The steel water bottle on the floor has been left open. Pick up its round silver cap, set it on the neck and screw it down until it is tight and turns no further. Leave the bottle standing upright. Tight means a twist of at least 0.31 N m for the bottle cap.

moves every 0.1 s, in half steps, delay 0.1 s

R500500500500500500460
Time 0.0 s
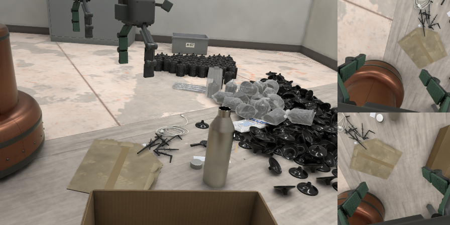C523 R480551437500600500554500416138e438441371 L421543522500600500554500416138e368481594

R512502510502504498460
R531504528503510495460
R559510551505520491460
R582514570506528487460
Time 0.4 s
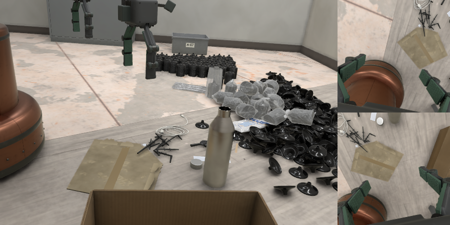C523 R485552441502600502549500413119e439446374 L421543522500600500554500416138e368481594

R596518584507532483460
R603518589507534481460
R606518593507534481462
R606518593507536479500
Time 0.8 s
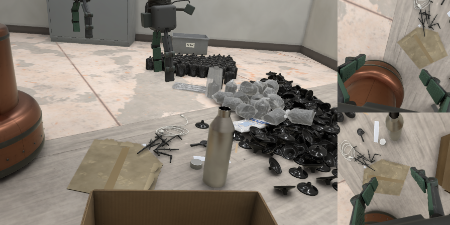C523 R504556457513599504530500404083e443461387 L421543522500600500554500416138e368481594

R605518591505534479500
R603516587503534479500
R593514578503530479500
R575512565501526484500e520532588
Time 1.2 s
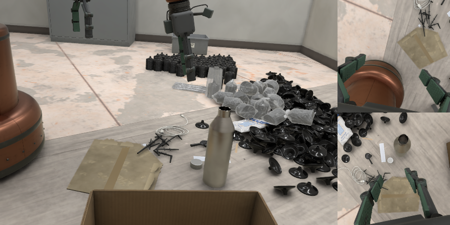C523 R523559473525597502509500400063e448473407 L421543522500600500554500416138e368481594

R549508541500518488500e513518559
R525502520
hold
hold
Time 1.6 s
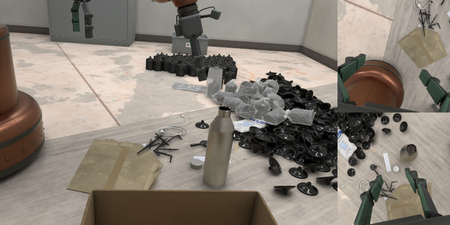C523 R529560479530595500500500400063e450475415 L421543522500600500554500416138e368481594

hold
R498500500
R498510498e492522501 L498510500e488526490
R498528498e485546504 L498524498e479558481
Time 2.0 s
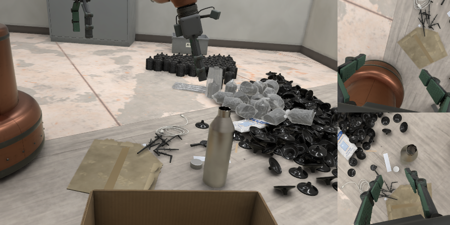C523 R529561479531595500501500400063e450476415 L421544522500600500554500416138e367482593

R495548497e483570507 L496544499498500502500e474586474
R498560498e483580509 L498556498e475596472
R498560500500500500500e485580510 L498560500e478594473
R500558500e487576510 L500556498e482588475
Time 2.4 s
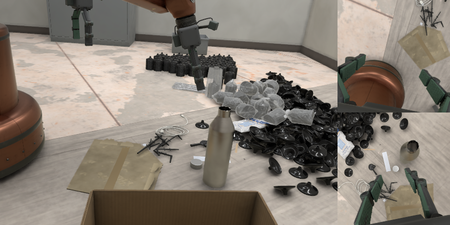C523 R528571478530595500501500400063e447490417 L420553522499600499554500416138e362499588

R500550500e491570506 L500550500e486582478
R500546500e494566503 L500546500e489578480
R500542500e496564503 L500544500e491576481
R500544500e494564503 L500544500e488576478
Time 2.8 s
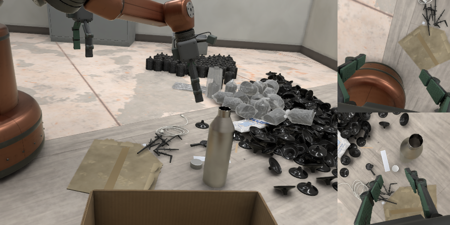C523 R528581478530595500501500400063e445503417 L421563522499600499554500416138e360513585

R500542500e495566505 L500546500e488576476
R500544500e491568507 L500546500e485578470
R502540502e489568508 L500542500e482578464
R502530502500500498500e491568507 L502532502502500498500e481576458
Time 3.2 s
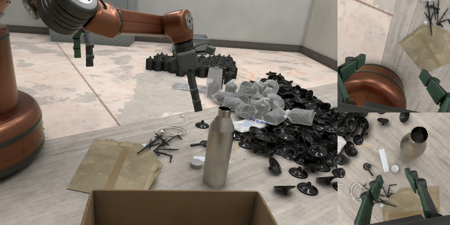C523 R528589478530595500501500400063e444515418 L421571522499600499554500416138e357528579

R504512501e489552510 L502518502e481560454
R502502502e489530510 Le484534462
hold
R500498502 L500500500
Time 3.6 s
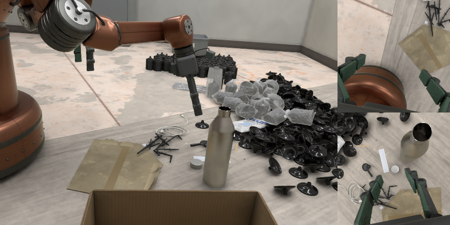C523 R529590479531595500501500400063e442522420 L421573522500600499554499416138e354536573

R500502500500500500500 L498504502502500500500
L498502500
L500500500
R500516500500502500500
